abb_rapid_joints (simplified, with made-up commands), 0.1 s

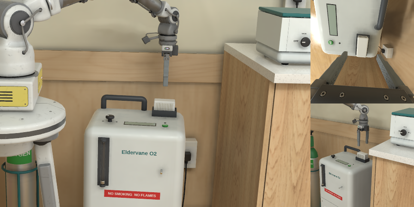R joints -42 68 -1 48 0 64 50, 522 442 796, 0 0 -100, 14 99 0, 80. Torso joints 238. Camera 234 -1443 1219, 13 96 -26, 99 -12 4
MoveAbsJ [-41.6,68.0,-0.5,47.8,0.4,64.0,49.6], v10, fine, tool0;
g_MoveTo 80.0;
Set_torso [237.8];

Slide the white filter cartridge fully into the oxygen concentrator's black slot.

MoveAbsJ [-41.6,66.5,-0.5,47.8,0.4,65.7,49.6], v150, fine, tool0;
